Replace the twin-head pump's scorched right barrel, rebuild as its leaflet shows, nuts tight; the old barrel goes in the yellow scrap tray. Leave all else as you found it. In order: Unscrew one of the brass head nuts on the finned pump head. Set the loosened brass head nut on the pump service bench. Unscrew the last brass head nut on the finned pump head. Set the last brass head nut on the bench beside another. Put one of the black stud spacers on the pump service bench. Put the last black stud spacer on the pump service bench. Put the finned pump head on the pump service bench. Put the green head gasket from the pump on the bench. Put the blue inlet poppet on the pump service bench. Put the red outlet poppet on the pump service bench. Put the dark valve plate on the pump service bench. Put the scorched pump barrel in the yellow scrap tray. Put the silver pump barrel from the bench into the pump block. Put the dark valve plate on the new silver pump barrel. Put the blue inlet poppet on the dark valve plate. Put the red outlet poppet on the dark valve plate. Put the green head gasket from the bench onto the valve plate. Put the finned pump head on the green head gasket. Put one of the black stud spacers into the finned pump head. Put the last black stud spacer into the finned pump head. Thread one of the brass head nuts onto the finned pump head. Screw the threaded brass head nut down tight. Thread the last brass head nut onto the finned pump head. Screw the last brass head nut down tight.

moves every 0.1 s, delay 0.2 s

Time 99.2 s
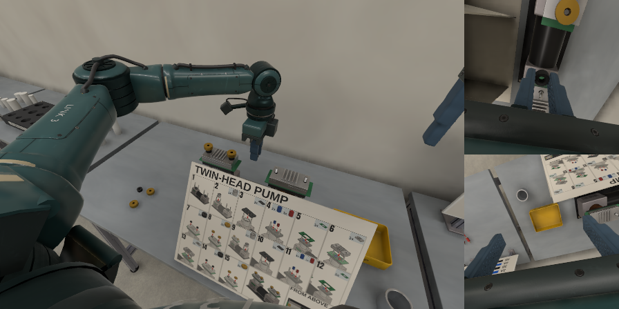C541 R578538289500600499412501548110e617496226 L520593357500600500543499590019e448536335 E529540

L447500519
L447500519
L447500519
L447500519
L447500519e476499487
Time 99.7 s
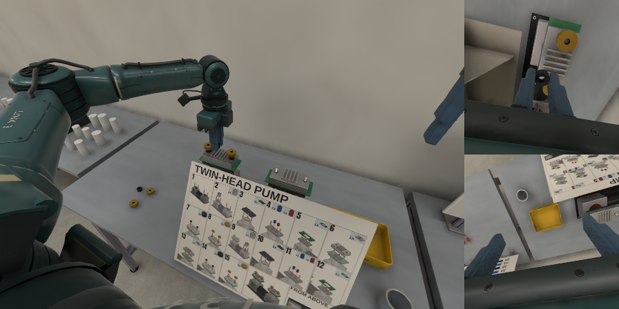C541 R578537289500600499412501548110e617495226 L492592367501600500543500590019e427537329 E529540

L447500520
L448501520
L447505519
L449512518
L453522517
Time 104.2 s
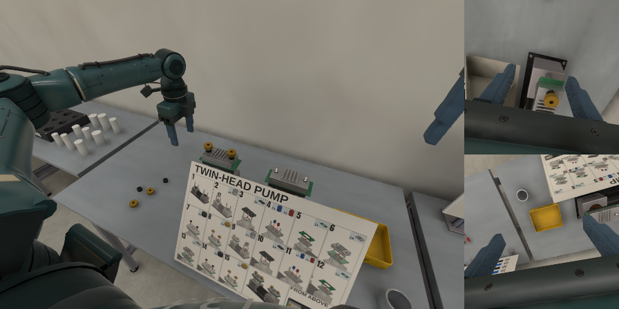C541 R578537289500600499412501548110e617495226 L470591375500600500543500590071e415538323 E529540

L553501481
L553501481
L553500482
L553500482e539496512
L553500481e540496510
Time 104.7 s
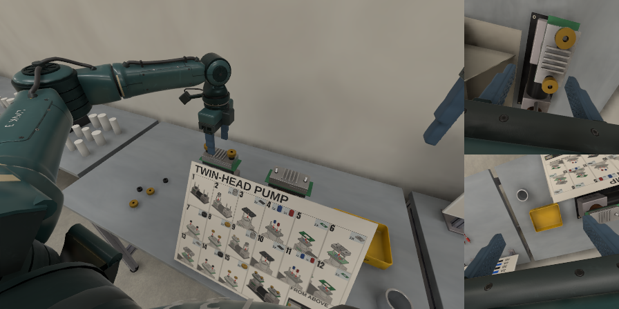C541 R578538289500600499412501548110e617495226 L498591365500600500543500590071e430536330 E529540

L553500481e542496508
L553500482
L553500482
L553500482
L549503483
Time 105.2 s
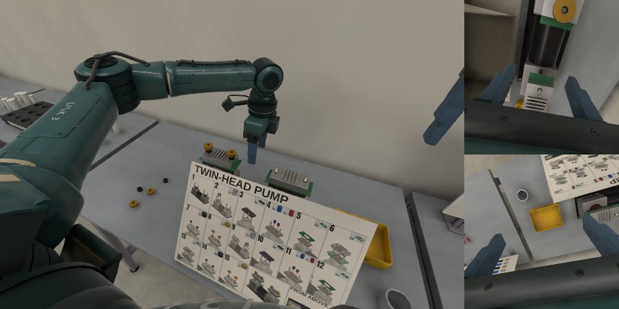C541 R578538289501600499412501548110e617495226 L526591356500600500543500590071e452535335 E529540

L542509485e540503496
L529518489e526506496
L516528494e517512498
L507531498
L502526500
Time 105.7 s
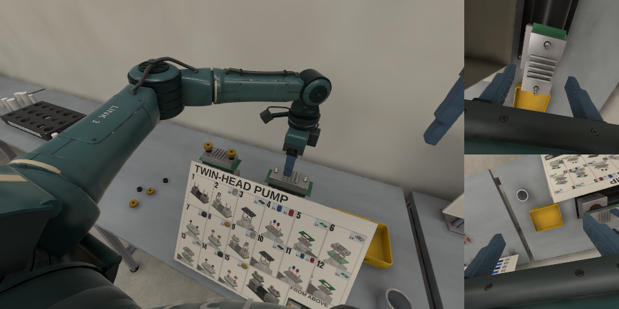C541 R578537289500600499412501548110e617495226 L547597348500600500543500590071e473537334 E529540

L500521499
L500518500
L500512500
L499506500
hold
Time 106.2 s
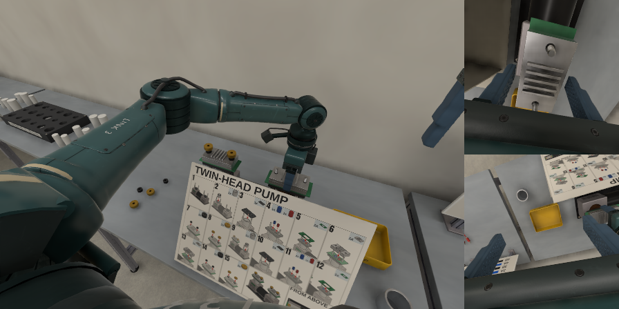C541 R578538289500600499412501548110e617496226 L548610348500600500543500590071e475544334 E529540

L500500500
hold
L500500500500500500460
L500500500500500500460
L500500500500500500460
L500500500500500500460
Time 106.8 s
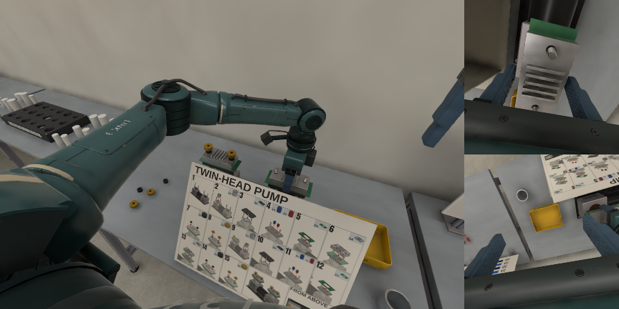C541 R578538289500600499412501548110e617496226 L548610348500600500543500590065e475545334 E529540

L500500500500500500490
L500500500500500500490
L500496500500500500490
L500489500
L500476501
L500462500
L499459501e497478500
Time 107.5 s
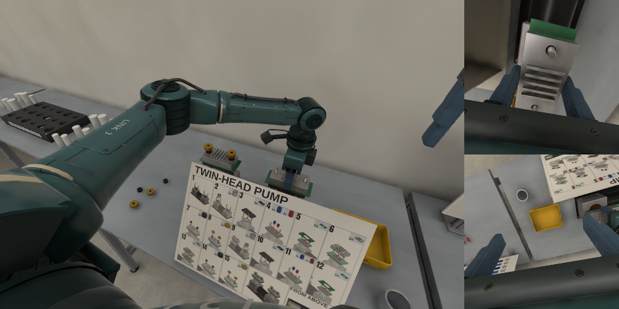C541 R578538289500600499412501548110e617496226 L548609348500600500543500590056e475544333 E529540

L495467503e494480500
L484481508
L470492515
L457498521
L450500523
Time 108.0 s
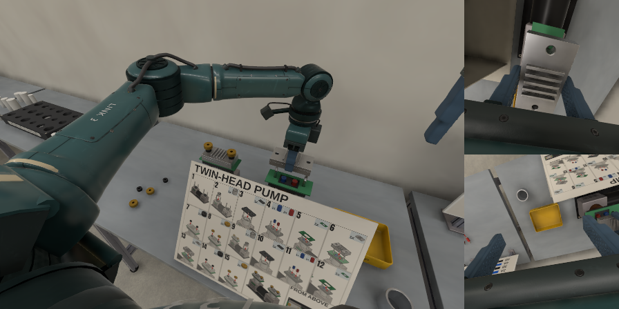C541 R578537289500600499412501548110e616495226 L545592349500600500543500590056e472535334 E529540

L448499524e456498500
L447499525
L448499525
L447500525
L447499525
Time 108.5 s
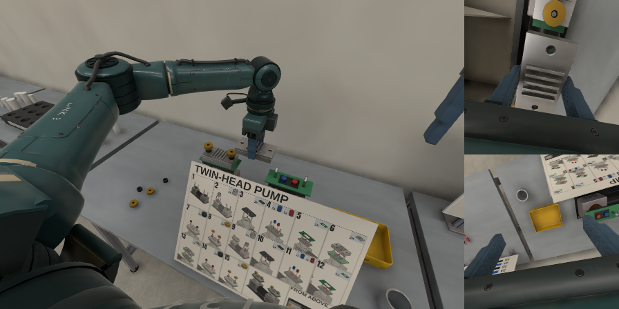C541 R578537289500600499412501548110e617495226 L520592361501600500543500590056e450535335 E529540

L447499526e468498491
L447499526
L448498525
L447499525
L447501525
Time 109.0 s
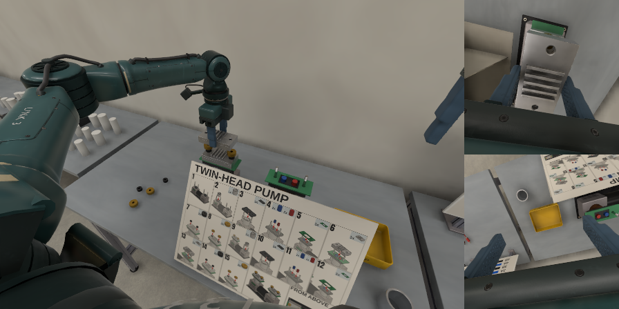C541 R578537289500600499412501548110e617495226 L492592375501600500543500590056e432536331 E529540

L453509522
L462520518
L474533512e496510499
L486545507e500512500
L494554502e503516501
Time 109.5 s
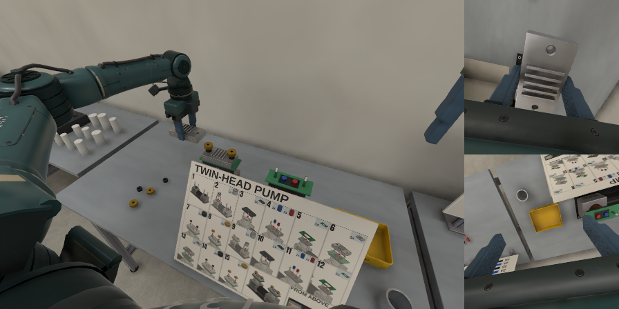C541 R578537289500600499412501548110e617495226 L467596387501600499543500590056e422539327 E529540

L499557500e507519503
L500558499e511522505
L501557499e513523504
L501555499e515523503
L500551499e517524504
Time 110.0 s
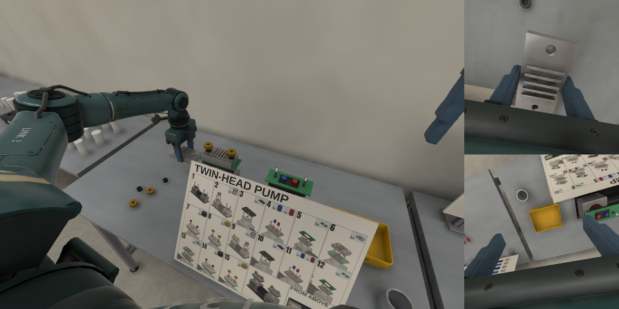C541 R578537289500600499412501548110e617495226 L463623389500600499543500590056e425548328 E529540

L500542499
L500528500
L501516500
L501511500
L500507499
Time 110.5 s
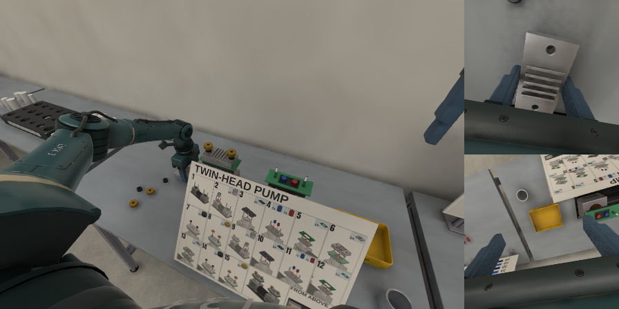C541 R578537289500600499412501548110e617495226 L463648388500600500543500590056e432559329 E529540

hold
L500501500
hold
hold
L500502500500500500513
hold
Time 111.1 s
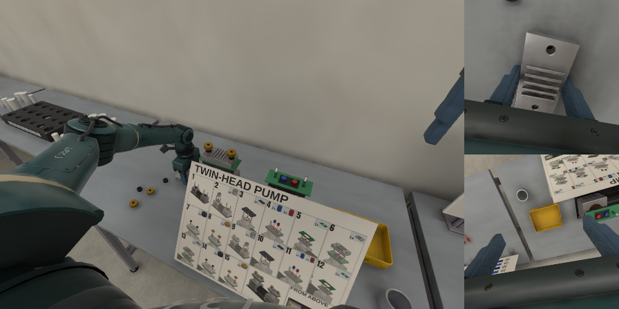C541 R578537289500600499412501548110e617495226 L463651389500600500542500591056e434562329 E529540

hold
hold
L500495500
L500486500
L500472500
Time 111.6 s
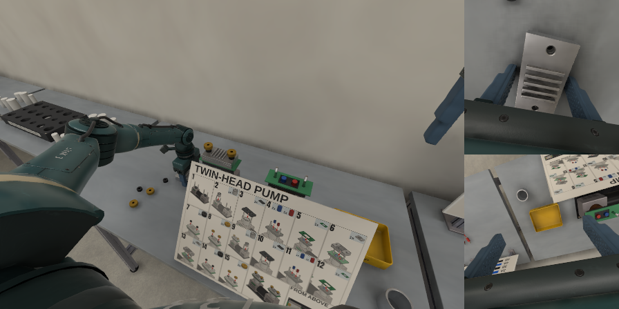C541 R578537289500600499412501548110e617495226 L463651388500600500543500590069e434562329 E529540

L500457500
L500447501e482472497
L500443501e484471497
L501442500
L503443499
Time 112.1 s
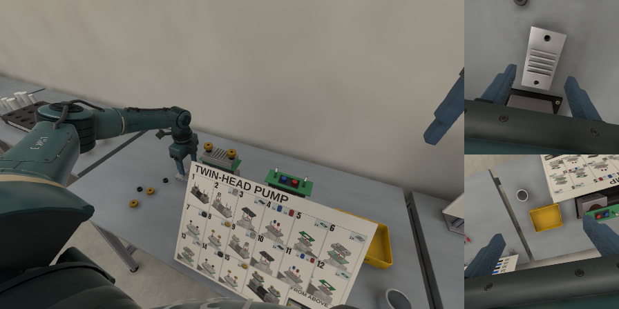C541 R578537289500600499412501548110e617496226 L463632389501600500543500590069e427553328 E529540

L508444497
L516446493
L526452488500500501503
L536460483e509484504
L544471479e514486506
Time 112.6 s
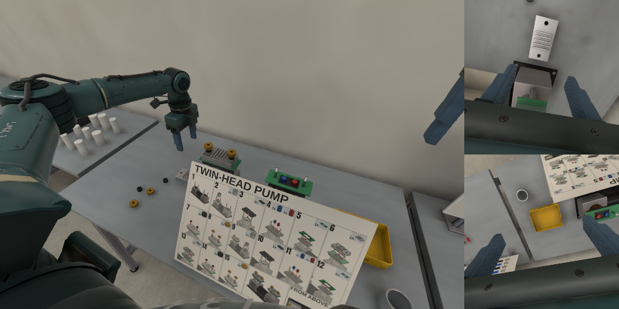C541 R578537289500600499412501548110e617495226 L468602386501600500543500590069e422542327 E529540

L549482477e518490507
L552491476e523496509
L552497475e526496509
L553500475
L553500474
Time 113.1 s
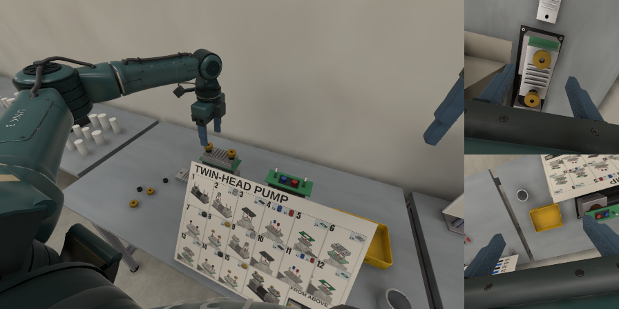C541 R578538289500600499412501548110e617496226 L492591375499600500543500590072e430537330 E529540

L553500475500500499500
L553501474
L553500475e541497505
L553500475e541496502
L552500475e543498500
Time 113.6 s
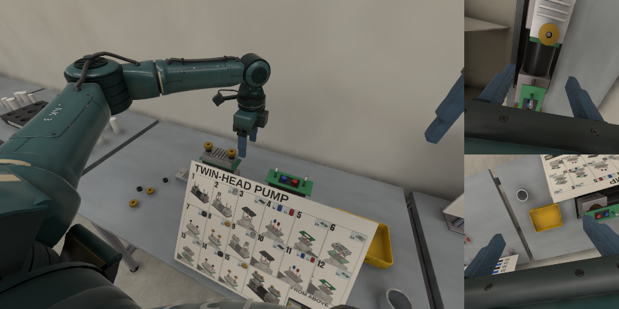C541 R578537289501600499412501548110e617495226 L520591362500600500543500590072e448535335 E529540

L551502475e545502498
L544508479e539503496
L531519485
L518531492
L508540496
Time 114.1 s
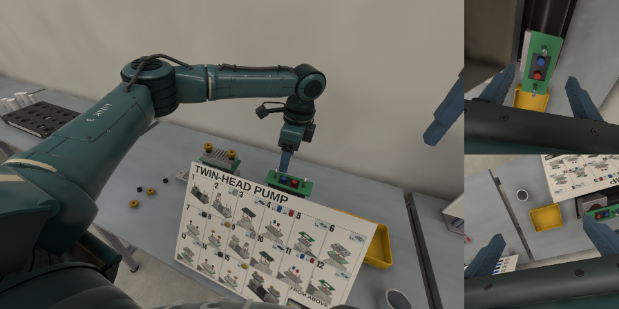C541 R578538289500600499412501548110e617495226 L545594350500600500543500590072e470535334 E529540

L501539499
L499529500
L500516500
hold
hold
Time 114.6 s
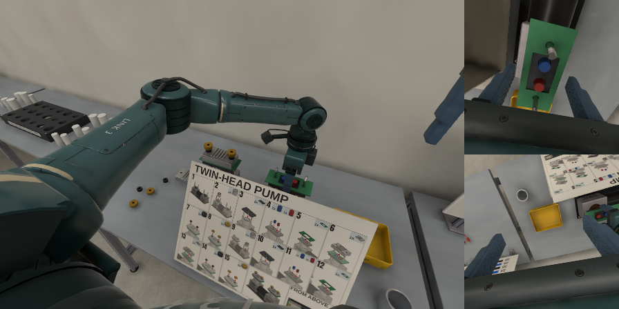C541 R578537289500600499412501548110e617495226 L548611348500600500543500590072e476544333 E529540

hold
hold
L500500500500500500475
hold
hold
hold
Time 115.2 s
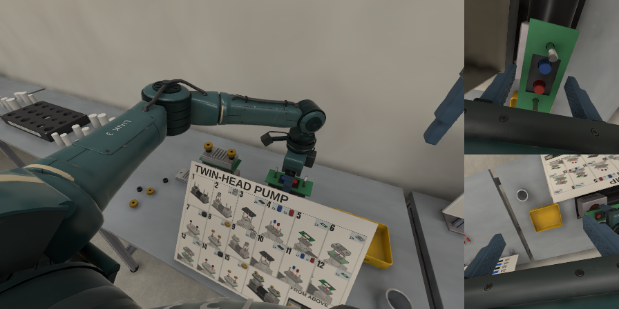C541 R578537289500600499412501548110e617495226 L548611348500600500543500590065e476545333 E529540

hold
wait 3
L500493500
L500484500e500488501
L500470501
L499461501
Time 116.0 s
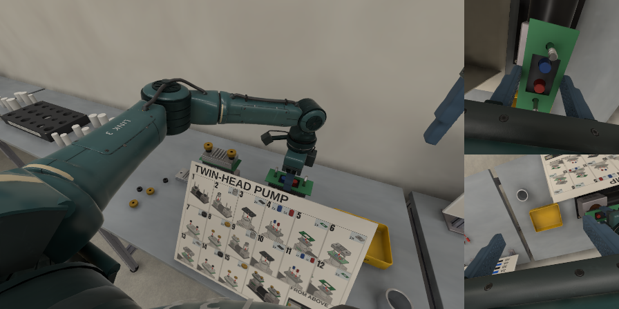C541 R578537289500600499412501548110e617495226 L548609348500600500543500590055e475545333 E529540

L495462503
L487472506
L473485512
L461495518
L452499522e457497503
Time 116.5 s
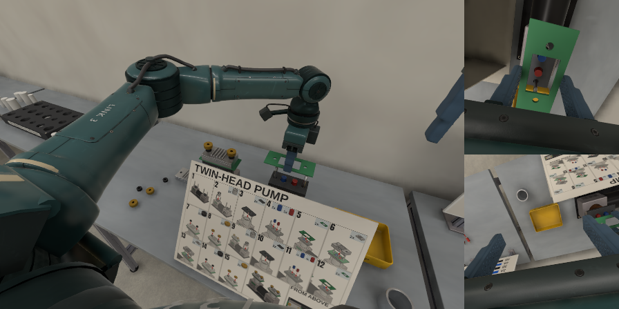C541 R578537289500600499412501548110e616495226 L544592350500600500543500590055e472536334 E529540

L449500523
L448500521
L446501518
L445500515
L445500512e454499489
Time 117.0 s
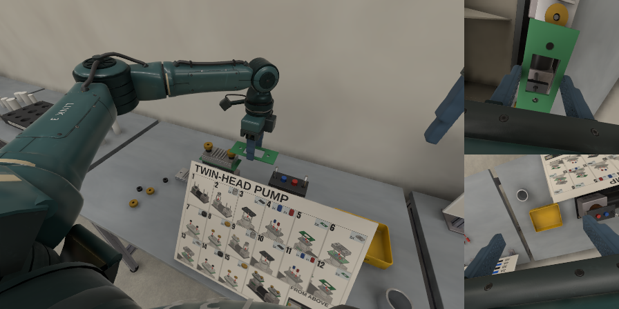C541 R578537289500600499412501548110e617495226 L519592361500600500543500590055e451535335 E529540

L444500508e454499486
L444499504e455500483
L444500500e456502480
L444500496
L444503493499500500500
